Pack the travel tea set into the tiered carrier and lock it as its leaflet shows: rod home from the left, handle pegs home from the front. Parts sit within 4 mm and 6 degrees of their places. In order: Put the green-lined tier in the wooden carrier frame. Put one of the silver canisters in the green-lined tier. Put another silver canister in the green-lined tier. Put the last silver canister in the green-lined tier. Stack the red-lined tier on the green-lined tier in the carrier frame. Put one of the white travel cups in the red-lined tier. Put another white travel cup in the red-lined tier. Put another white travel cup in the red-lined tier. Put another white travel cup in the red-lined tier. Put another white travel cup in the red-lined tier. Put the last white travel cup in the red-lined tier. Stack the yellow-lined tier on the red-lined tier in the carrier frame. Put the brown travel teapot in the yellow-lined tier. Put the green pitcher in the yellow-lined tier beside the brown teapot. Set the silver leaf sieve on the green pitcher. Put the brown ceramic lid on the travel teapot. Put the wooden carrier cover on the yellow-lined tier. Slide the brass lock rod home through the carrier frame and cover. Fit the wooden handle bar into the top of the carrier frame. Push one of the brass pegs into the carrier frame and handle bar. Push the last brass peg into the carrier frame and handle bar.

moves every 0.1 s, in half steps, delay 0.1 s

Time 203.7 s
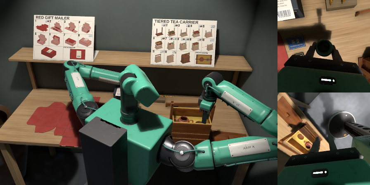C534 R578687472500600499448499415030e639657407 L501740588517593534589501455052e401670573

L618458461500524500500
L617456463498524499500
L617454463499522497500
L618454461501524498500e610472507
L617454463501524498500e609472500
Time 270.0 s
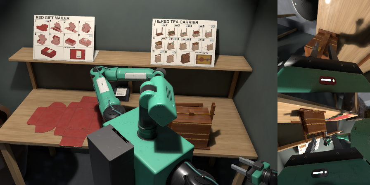C534 R612722439439527575423501437054e623690310 L537721543518596478506521598033e437680568

L541554601518496501500e533506511
L547556598518496501500e543506514
L552558598518496501500e553510515
L556556594518498501500e562508515
L564556593519498499500e569508515
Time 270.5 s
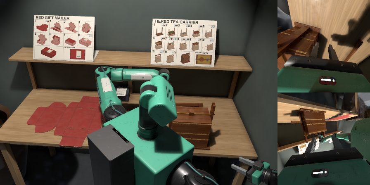C534 R612723439439527575423501437054e623690310 L551737570517598494503506600033e448682571

L566554588519498499500
L570556585519498499500
L571556583519498499500
L570556585519498499500
L571552588519498499500e589516500
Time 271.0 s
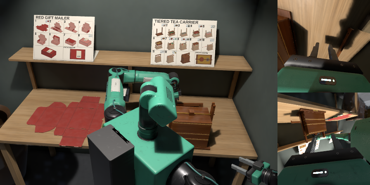C534 R613722439439527575423501437054e623690310 L567750591517598508501492600033e468686574

L570542590516498500500
L568526589513500500500
L558514579512500499500
L545504560509500500500
L526500537
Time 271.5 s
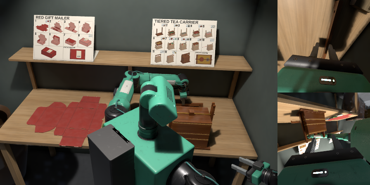C534 R613723439439527575423501437054e623690310 L584759614516597519500481598033e490690572

hold
hold
hold
L500498500
hold
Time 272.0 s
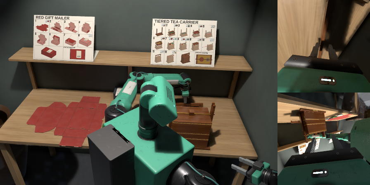C534 R613722439439527575423501437054e623690310 L587759617516597520501479598033e492691571

hold
hold
L499510497494500499500
L499522497488502501500
L499528497486502501500
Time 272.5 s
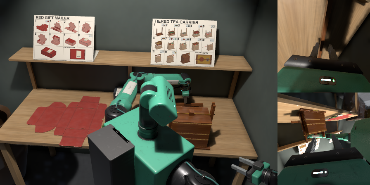C534 R613722439439527575423501437054e623690310 L587761617516597517501482598033e494692571

L501528498484500500500
L498524499485500499500
L499522497487500500500
L496520498488500501500
L496518498490500502500
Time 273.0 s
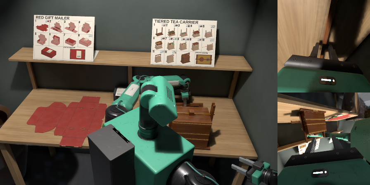C534 R613722439439527575423501437054e623690310 L587768617515599504501496600033e499697569

L499510497
L499502497498500499500
hold
L496498500500500500474
hold
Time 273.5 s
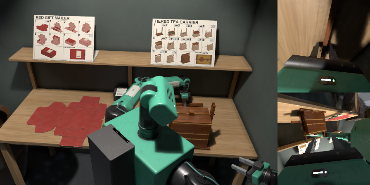C534 R613722439439527575423501437054e623690310 L587770617515599500501500600023e500699568

hold
hold
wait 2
L497472489
L496448473
L494438440
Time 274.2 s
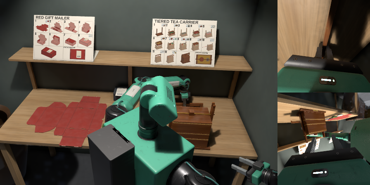C534 R613723439439527575423501437054e623690310 L587765614515599500501499600011e497696570

L490444408
L490450392498502499500
L490454388e463468510
L488454387497502501500
L487448389
